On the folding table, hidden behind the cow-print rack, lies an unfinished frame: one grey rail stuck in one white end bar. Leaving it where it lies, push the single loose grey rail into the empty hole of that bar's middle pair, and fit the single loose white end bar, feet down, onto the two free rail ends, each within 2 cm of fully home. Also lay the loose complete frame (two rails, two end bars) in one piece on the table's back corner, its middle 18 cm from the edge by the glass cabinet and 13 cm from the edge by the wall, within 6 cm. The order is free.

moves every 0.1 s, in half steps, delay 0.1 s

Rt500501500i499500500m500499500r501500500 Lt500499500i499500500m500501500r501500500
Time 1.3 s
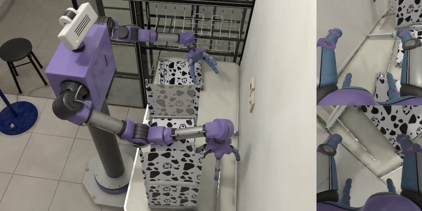C553 R557872448500600500509500600195t500390679i609500679m500609679r391500679 L559896613535529411422457455195t500610679i610500679m500390679r390500679

R500500500500502500500t500512500i488500500m500488500r512500500 Lt500488500i488500500m500512500r512500500
R501500502500508500500 Li488500500m500512500r512500500
R503500501500514500500t500510500i489500500m500489500r511500500 Lt500489500i489500500m500511500r511500500
R504498501500518500500t500506499i490500499m500490499r510500499 Lt500494500i489500500m500511500r511500500
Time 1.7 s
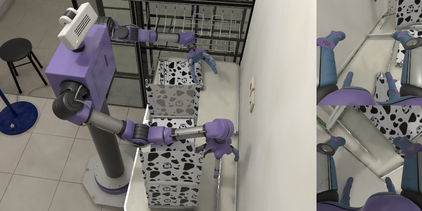C553 R557872448500600500513500599177t500401679i598500679m500598679r402500679 L559896613535529411422457455178t500599679i599500679m500401679r401500679

R506498498500520500500t500505500i489500500m500489500r511500500 Lt500495500i489500500m500511500r511500500
R506498498500522500500t500505500i489500500m500489500r511500500 Lt500495500i489500500m500511500r511500500
R506498498500522500500t500507500i488500500m500488500r512500500 Lt500494500i489500500m500511500r511500500
R506498498500522500500t500508500i489500500m500489500r511500500 Lt500493500i489500500m500511500r511500500
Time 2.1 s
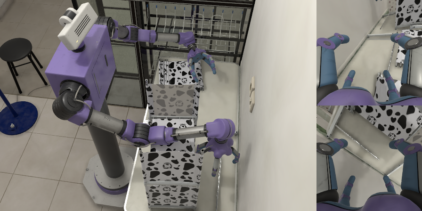C553 R558872447500600500530500595156t500409679i585500679m500585679r415500679 L559896613535529411422457455156t500591679i585500679m500415679r415500679

R506498498500522500500t500509500i489500500m500489500r511500500 Lt500492500i489500500m500511500r511500500
R504498499500522500500t500509500i488500500m500488500r512500500 Lt500491500i489500500m500511500r511500500
R506490498502526499500t500509500i488500500m500488500r512500500 Lt500491500i488500500m500512500r512500500
R508480497503530497500t500509500i488500500m500488500r512500500 Lt500491500i488500500m500512500r512500500
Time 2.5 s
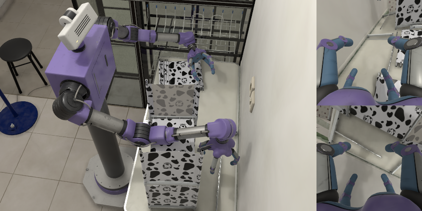C553 R559871447500600500544500590134t500419679i573500679m500573679r427500679 L559896613535529411422457455136t500582679i574500679m500426679r426500679

R509466495506532494500t500509500i488500500m500488500r512500500 Lt500491500i488500500m500512500r512500500
R508452493510534492500t500509500i488500500m500488500r512500500 Lt500491500i488500500m500512500r512500500
R511438488513536489500t500511500i488500500m500488500r512500500 Lt500489500i488500500m500512500r512500500
R511430488513536487500t500512500i488500500m500488500r512500500 Lt500488500i488500500m500512500r512500500
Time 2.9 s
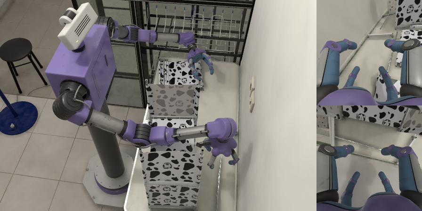C553 R561863446505600505564493576109t500430679i559500679m500559679r441500679 L559896613535529411422457455111t500571679i560500679m500440679r440500679

R511420488514534485500t500512500i487500500m500487500r513500500 Lt500488500i487500500m500513500r513500500
R512408485515530482500t500512500i487500500m500487500r513500500 Lt500488500i487500500m500513500r513500500
R509398482514524478500t500512500i487500500m500487500r513500500 Lt500487500i487500500m500513500r513500500
R506390481510516473500t500512500i487500500m500487500r513500500 Lt500487500i487500500m500513500r513500500
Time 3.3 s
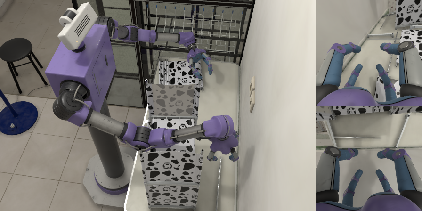C553 R564845443519597512579477557079t500445679i544500679m500544679r456500679 L559896613535529411422457455081t500556679i545500679m500455679r455500679

R502388482507508470500t500512500i488500500m500488500r512500500 Lt500487500i487500500m500513500r513500500
R500390481502502468500t500512500i494500500m500494500r506500500 Lt500487500i487500500m500513500r513500500
R498394482495494466500t500513499i495500499m500495499r505500499 Lt500487499i494500499m500506499r506500499
R494398483490490465500t500512500 Lt500487499i493500499m500507499r507500499
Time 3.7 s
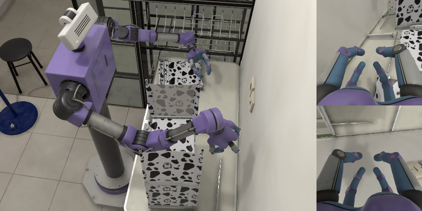C553 R565821440541590513574458553053t500460679i532500679m500532679r468500679 L559896613535529411422457455050t500539679i530500680m500470680r470500680

R494406483486488467500t500506497i487500495m500487495r513500495 Lt500488499
R492416484481486469500t500504500i499500500m500499500r501500500 Lt500495497i488500495m500512495r512500495
R493426486479486469500t500506497i491500496m500491496r509500496 Lt500496500i498500500m500502500r502500500
R494432487477486470500t500512495i485500492m500485492r515500492 Lt500495498i492500496m500508496r508500496
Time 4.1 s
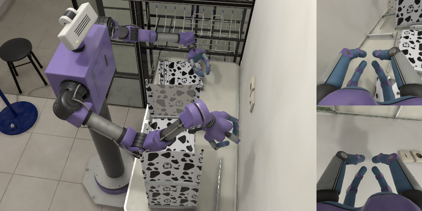C553 R564801436561579508557449565037t500469678i526500677m500526677r474500677 L559896613535529411422457455029t500527677i522500677m500478677r478500677

R493436486475488471500t500499500i499500500m500499500r501500500 Lt500487494i484500491m500516491r516500491
R491438486474488473500t500501500i496500499m500496499r504500499 Lt500501500i499500500m500501500r501500500
R489440487472490474500t500493504i513500506m500513506r487500506 Lt500497498i493500497m500507497r507500497
R491442486472492474500t500497503i510500504m500510504r490500504 Lt500508505i512500506m500489506r488500506
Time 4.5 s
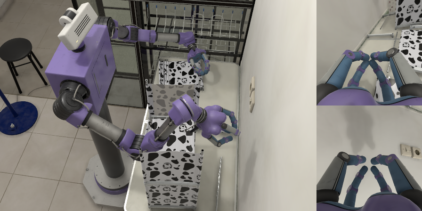C553 R563787433575566501540453578026t500473676i520500675m500520675r480500675 L559896613535529411422457455015t500521675i514500673m500486673r486500673

R489444487470492474500 Lt500499500i500500501m500500501r500500501
R487444487470494474500 Lt500494497i493500496m500507496r507500496
R485446486470496474500 Lt500501500i502500501m500498501r498500501
R485446486468498475500 Lt500503503i509500504m500491504r491500504
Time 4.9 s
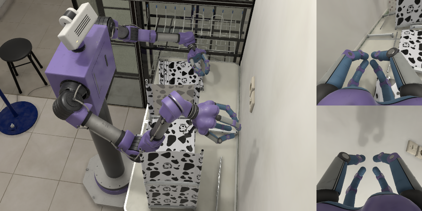C553 R561775430586550492528465589039t500470679i529500678m500529678r471500678 L559896613535529411422457455013t500519674i513500673m500487673r487500673

R481448483468500475500
R479450482468502475500
R476452481468504475500
R474454481469508477500
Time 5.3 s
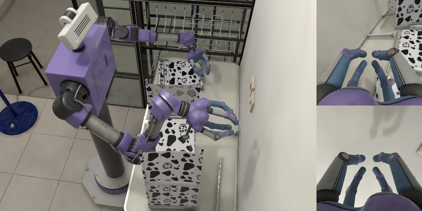C553 R557763426593531483523482596040t500470679i529500679m500529679r471500679 L559896613535529411422457455029t500524679i524500679m500476679r476500679

R471456478469510477500
R466460476469512477500
R464464474469516479500
R462466475471518478500
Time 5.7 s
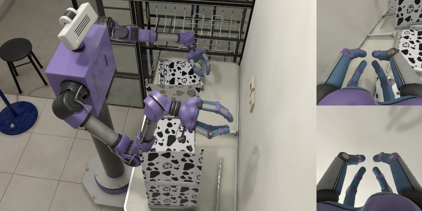C553 R551753420595510471529500596040t500470679i529500679m500529679r471500679 L559896613535529411422457455029t500525679i525500679m500476679r475500679

R459468474471520478500
R456472471470520481500
R454476471471522483500
R452480472471524485500
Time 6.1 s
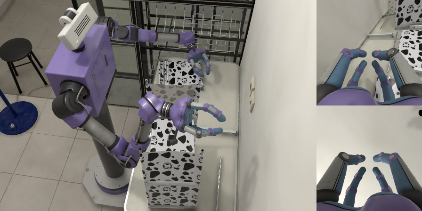C553 R542746414590489458543515589040t500470679i529500679m500529679r471500679 L559896613535529411422457455029t500524679i525500679m500476679r475500679

R464486481479518488500
hold
R497498497
R500500500499502498500
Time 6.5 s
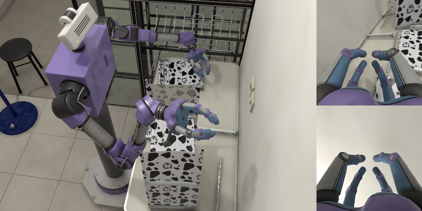C553 R535743411585478451553522582040t500470679i529500679m500529679r471500679 L559896613535529411422457455029t500524679i525500679m500476679r475500679

hold
hold
hold
hold
R480496490490510495500
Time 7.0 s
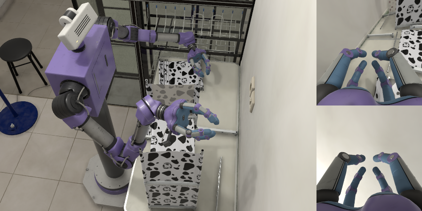C553 R535743411584477451554522581040t500470679i529500679m500529679r471500679 L559896613535529411422457455029t500524679i525500679m500476679r475500679

R460492482478520491500
R449492480471526491500
R448494484471526491500
R449496488470526491500
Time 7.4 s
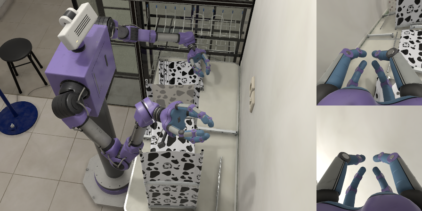C553 R528741408577467445564530571040t500470679i529500679m500529679r471500679 L559896613535529411422457455029t500524679i525500679m500476679r475500679

R450498490470528493500
R452500495471528495500
R451500500472528497500
R454502503470528500500
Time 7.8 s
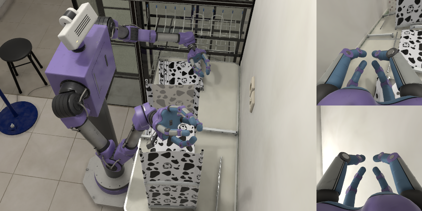C553 R517740406564451440577540550040t500470679i529500679m500529679r471500679 L559896613535529411422457455029t500524679i525500679m500476679r475500679

R458504506468526500500
R459506510469526502500
R460508512469526502500
R464510519472526503500
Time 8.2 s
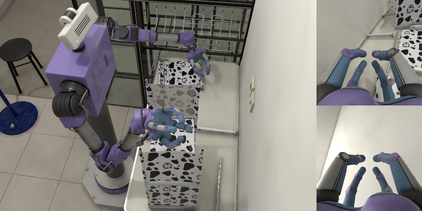C553 R507740407553438442584549524040t500470679i529500679m500529679r471500679 L559896613535529411422457455029t500524679i525500679m500476679r475500679

R465510521470526506500
R466512524470526506500
R468516524471526508500
R473520526471526508500
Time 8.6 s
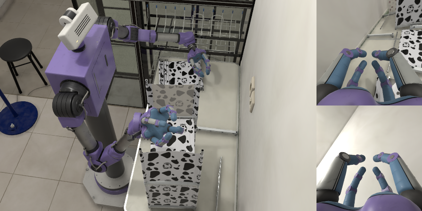C553 R499742412545428447584555496040t500470679i529500679m500529679r471500679 L559896613535529411422457455029t500524679i525500679m500476679r475500679

R474522528470524510500
R476528529470524510500
R477532531472524512500
R480540532473524514500
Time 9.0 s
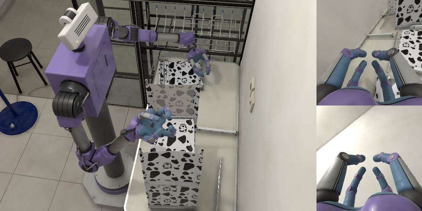C553 R493747418542421455576557469040t500470679i529500679m500529679r471500679 L559896613535529411422457455029t500524679i525500679m500476679r475500679

R479548531473524514500
R478562529474524515500
R479576526476524517500
R475592519482520517500
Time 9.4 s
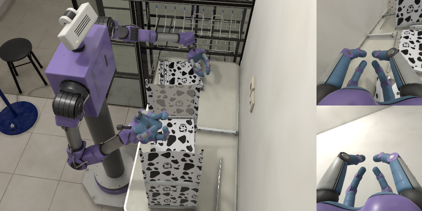C553 R489757425543418463562557446040t500470679i529500679m500529679r471500679 L559896613535529411422457455029t500524679i525500679m500476679r475500679

R473604514489516517500
R467608507495512517500
R463610502501508515500
R459608497508504510500
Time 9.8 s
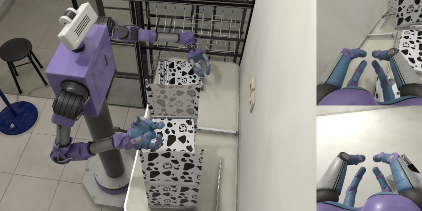C553 R483778429550420465547558434040t500470679i529500679m500529679r471500679 L559896613535529411422457455029t500524679i525500679m500476679r475500679

R456606494511500507500
R455606492515498507500
R454608489520496508500
R454606489523496507500
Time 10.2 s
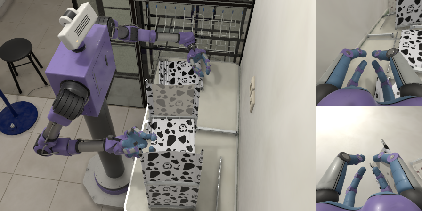C553 R474801428555427460542566437040t500470679i529500679m500529679r471500679 L559896613535529411422457455029t500524679i525500679m500476679r475500679

R455606486524496509500
R457606487525496510500
R460606488527496510500
R465608491527494512500
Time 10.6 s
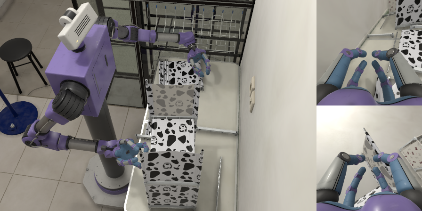C553 R465823425562438451539578451040t500470679i529500679m500529679r471500679 L559896613535529411422457455029t500524679i525500679m500476679r475500679

R473608495525494517500
R484608503524492521500
R498608511521488524500
R515606520518484528500
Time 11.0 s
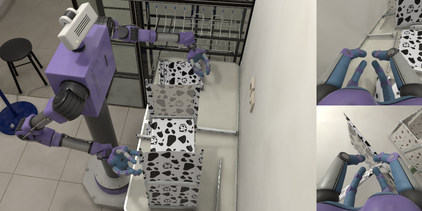C553 R460847424570456444531590468040t500470679i529500679m500529679r471500679 L559896613535529411422457455029t500524679i525500679m500476679r475500679

R532600525513482531500
R545590533510480535500
R553582537508478535500
R555574538504476535500
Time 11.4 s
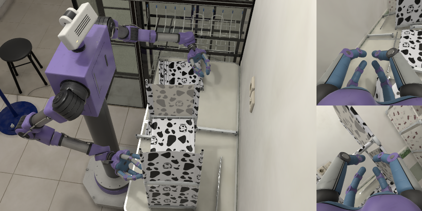C553 R466869430584478450514597480040t500470679i529500679m500529679r471500679 L559896613535529411422457455029t500524679i525500679m500476679r475500679

R556568540501476534500
R545552533499478528500
R534534524498484520500
R517516513499490511500
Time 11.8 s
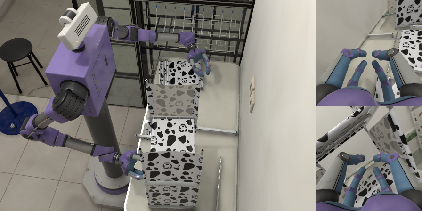C553 R477884438593498464495598482040t500470679i529500679m500529679r471500679 L559896613535529411422457455029t500524679i525500679m500476679r475500679

R506506506
hold
hold
hold
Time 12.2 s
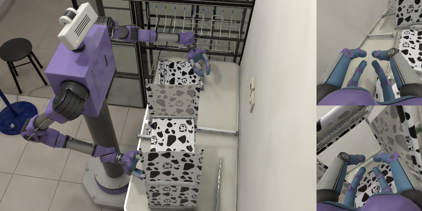C553 R480886440595503468491598482040t500470679i529500679m500529679r471500679 L559896613535529411422457455029t500524679i525500679m500476679r475500679

R503500501
R510504505498496505500
R521512512497492510500
R529518515496490512500
R532522521493488517500
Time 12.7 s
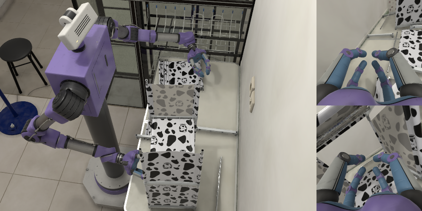C553 R482888441595505470488597480040t500470679i529500679m500529679r471500679 L559896613535529411422457455029t500524679i525500679m500476679r475500679

R536528524493484522500
R538530525493482523500
R536532524491482524500
R531532521491484524500
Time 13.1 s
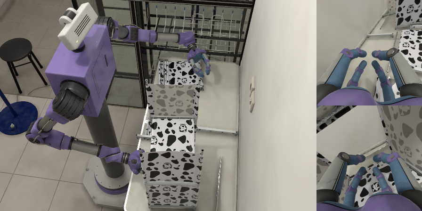C553 R489894446596517480477594474040t500470679i529500679m500529679r471500679 L559896613535529411422457455029t500524679i525500679m500476679r475500679

R525530517491486522500
R522526514492488520500
R516520509493490517500
R511514507494492515500
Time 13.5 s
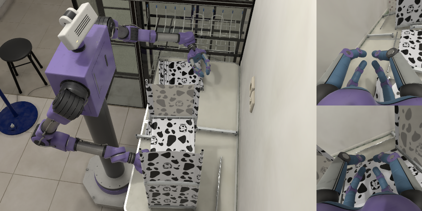C553 R495900450594531487466587464040t500470679i529500679m500529679r471500679 L559896613535529411422457455029t500524679i525500679m500476679r475500679

R506508504
R503504501499498504500
hold
hold
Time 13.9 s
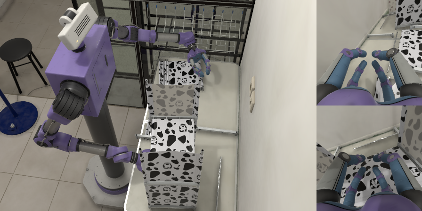C553 R497903451592538490462584461040t500470679i529500679m500529679r471500679 L559896613535529411422457455029t500524679i525500679m500476679r475500679

hold
R505504502497496503500
R512510504493492511500
R518516504489488518500
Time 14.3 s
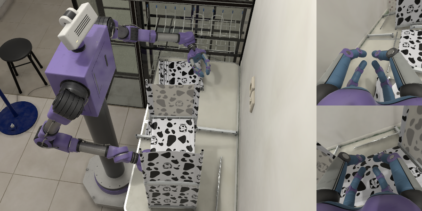C553 R498904451591541492460581458040t500470679i529500679m500529679r471500679 L559896613535529411422457455029t500524679i525500679m500476679r475500679

R520518504485486524500
R519518500482486527500
R516516499482486527500
R512514498482484527500
